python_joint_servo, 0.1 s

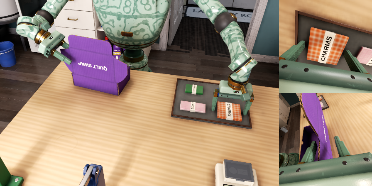R joints 34 35 -20 97 122 -95 -24, 482 -149 1033, 9 86 -51, 99 -14 -7, 50. L joints 51 45 -35 56 89 -109 31, 520 498 900, 0 1 -100, 1 -100 -1, 110. Torso joints 388. Base. Camera 1326 295 1588, -76 -15 -63, -20 98 1
right.servo_j([0.588, 0.607, -0.348, 1.694, 2.137, -1.657, -0.415])
right.gripper.move(0.050)
left.servo_j([0.897, 0.793, -0.605, 0.973, 1.560, -1.900, 0.545])
left.gripper.move(0.110)
torso.move(0.388)
base.move(0.000, 0.000, 0.000)

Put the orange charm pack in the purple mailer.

right.servo_j([0.589, 0.602, -0.350, 1.694, 2.128, -1.652, -0.413])
left.servo_j([0.896, 0.790, -0.606, 0.967, 1.552, -1.893, 0.540])
